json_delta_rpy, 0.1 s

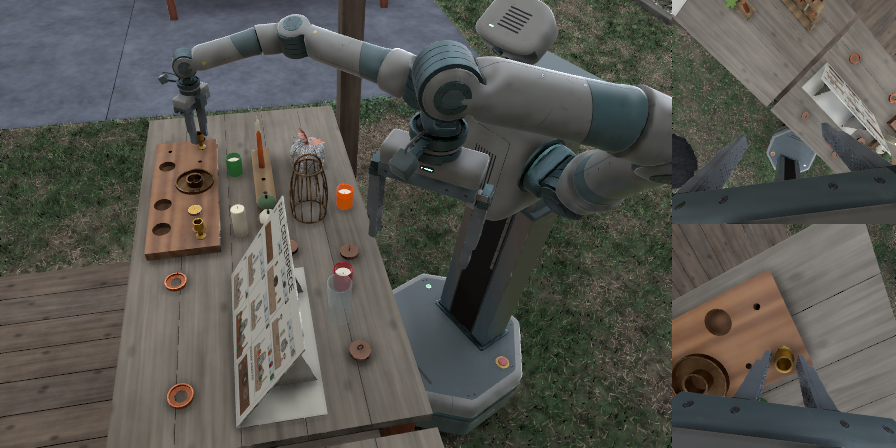R 553 -748 75, 0 0 -100, -84 -54 0, 44. L 581 319 520, 0 0 -100, 50 -87 -1, 128. Base. Camera 980 686 1065, -41 -59 -70, -83 55 2

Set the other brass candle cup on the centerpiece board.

{}
